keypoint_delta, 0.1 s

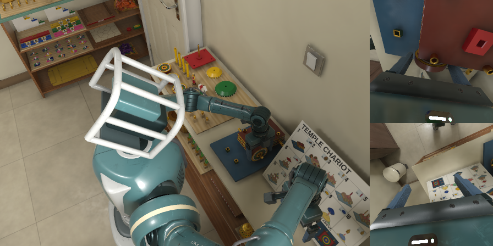R 224 893 400, 0 100 0, -30 0 96, 110. L 208 1169 816, 4 99 -9, 90 0 44, 89. Base. Camera 1238, -7 76 65, 100 9 0

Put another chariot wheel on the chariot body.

L500485498 B500500500
